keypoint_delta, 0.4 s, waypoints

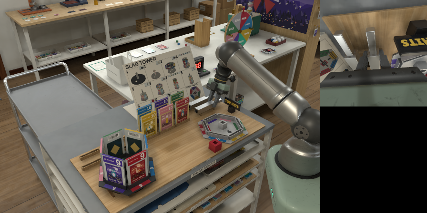R 251 846 1373, -30 93 -22, 60 0 -80, 27. Base. Camera 1741, -1 53 85, 100 2 0

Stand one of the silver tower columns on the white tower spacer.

R500486499516500478483500522
